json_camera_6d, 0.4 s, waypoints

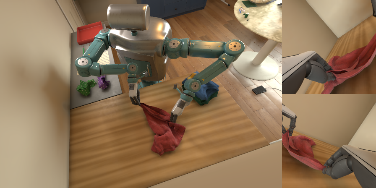R -17 61 866, 29 79 54, -29 61 -73, 0, tips 16 39 124, 22 51 126, 5 44 124. L 186 149 782, -9 76 64, 54 -50 67, 0, tips 16 -39 125, 21 -52 126, 4 -47 125. Base. Camera 818, -12 -54 -83
{"right": {"position": [-0.017, 0.061, 0.866], "rotation": [0.909, -0.055, -0.412, -0.295, 0.614, -0.732], "gripper": 0.000, "thumb": [0.016, 0.039, 0.124], "index": [0.022, 0.051, 0.126], "middle": [0.005, 0.044, 0.124]}, "left": {"position": [0.186, 0.149, 0.782], "rotation": [-0.835, -0.412, 0.364, 0.542, -0.505, 0.672], "gripper": 0.000, "thumb": [0.016, -0.039, 0.125], "index": [0.021, -0.052, 0.126], "middle": [0.004, -0.047, 0.125]}, "base": [0.000, 0.000, 0.000]}

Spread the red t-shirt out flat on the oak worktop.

{"right": {"position": [-0.026, 0.042, 0.818], "rotation": [0.881, -0.077, -0.467, -0.308, 0.656, -0.689], "gripper": 0.000, "thumb": [0.020, 0.077, 0.102], "index": [0.018, 0.024, 0.111], "middle": [0.006, 0.034, 0.117]}, "left": {"position": [0.168, 0.153, 0.722], "rotation": [-0.818, -0.458, 0.348, 0.565, -0.530, 0.632], "gripper": 0.000, "thumb": [0.021, -0.081, 0.101], "index": [0.018, -0.023, 0.110], "middle": [0.006, -0.033, 0.116]}, "base": [0.000, 0.000, 0.000]}
